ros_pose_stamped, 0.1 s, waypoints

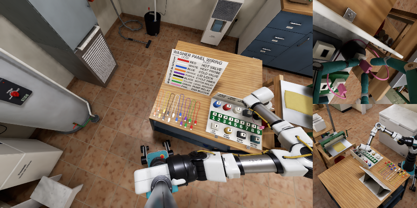R 272 -862 84, -33 -58 -75, -34 -66 66, 27, tips 0 -20 200, 17 10 199, -18 10 200. Base. Head -11 69. Camera 214 -22 886, 35 -6 -93, -19 -98 -1
pose: {position: {x: 0.2721, y: -0.8622, z: 0.0841}, orientation: {x: 0.907, y: -0.226, z: -0.097, w: 0.342}}
gripper: {position: 0.0271}
thumb: {thumb_x: 0.0000, thumb_y: -0.0199, thumb_z: 0.2000}
index: {index_x: 0.0173, index_y: 0.0096, index_z: 0.1992}
middle: {middle_x: -0.0176, middle_y: 0.0098, middle_z: 0.1996}
base: {forward: 0.0000, left: 0.0000, turn_left: 0.000}
head: {pan: -0.195, tilt: 1.200}

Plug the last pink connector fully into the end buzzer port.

pose: {position: {x: 0.2730, y: -0.8610, z: 0.0931}, orientation: {x: 0.927, y: -0.233, z: -0.081, w: 0.283}}
gripper: {position: 0.0278}
thumb: {thumb_x: 0.0000, thumb_y: -0.0200, thumb_z: 0.1999}
index: {index_x: 0.0170, index_y: 0.0095, index_z: 0.1991}
middle: {middle_x: -0.0176, middle_y: 0.0095, middle_z: 0.1996}
base: {forward: 0.0000, left: 0.0001, turn_left: 0.000}
